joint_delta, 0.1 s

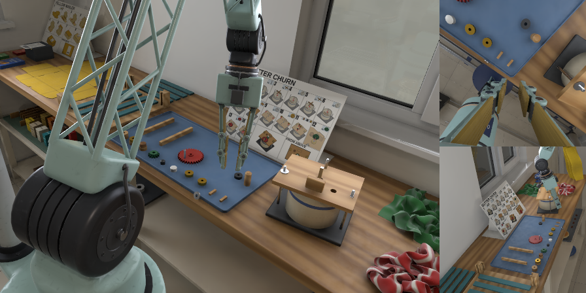R joints -14 28 126 -8 42 -10, 523 89 157, -25 -16 -96, 51 -86 1, 30. Torso joints 167. Base. Camera -148 -395 716, 67 53 -53, 65 -76 7

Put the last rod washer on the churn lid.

R501488538545434540500 B500500500
